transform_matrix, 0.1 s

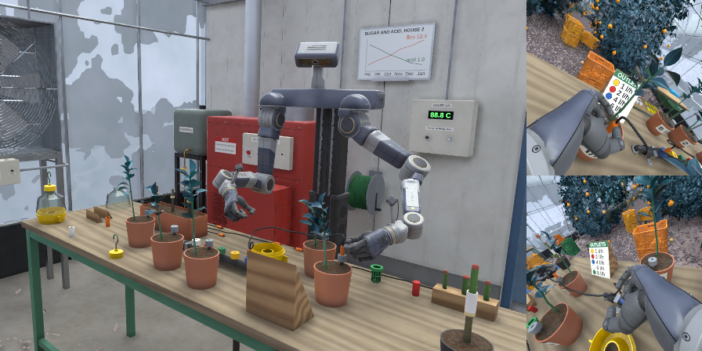R 495 28 194, -21 81 -54, 97 25 0, 22, tips 16 21 106, 16 73 108, 6 43 74, -10 40 66, -21 39 60. L 498 413 177, 30 -89 -33, -94 -34 5, 13, tips 17 -27 106, 17 -67 108, 7 -43 74, -10 -41 66, -22 -39 59. Base. Camera 1665 1015 624, -77 -61 -18, -63 78 3
right matrix: -0.134 0.968 -0.214 0.495 0.525 0.252 0.813 0.028 0.841 -0.003 -0.542 0.194; gripper: 0.022; thumb: 0.016 0.021 0.106; index: 0.016 0.073 0.108; middle: 0.006 0.043 0.074; ring: -0.010 0.040 0.066; little: -0.021 0.039 0.060
left matrix: 0.152 -0.940 0.305 0.498 -0.297 -0.338 -0.893 0.413 0.943 0.045 -0.330 0.177; gripper: 0.013; thumb: 0.017 -0.027 0.106; index: 0.017 -0.067 0.108; middle: 0.007 -0.043 0.074; ring: -0.010 -0.041 0.066; little: -0.022 -0.039 0.059
base: 0.000 0.000 0.000

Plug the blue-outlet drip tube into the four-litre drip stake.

right thumb: 0.016 0.021 0.107; little: -0.021 0.039 0.059
left matrix: 0.113 -0.941 0.318 0.500 -0.307 -0.338 -0.890 0.407 0.945 0.003 -0.327 0.177; middle: 0.006 -0.044 0.073; ring: -0.010 -0.041 0.065; little: -0.021 -0.040 0.059
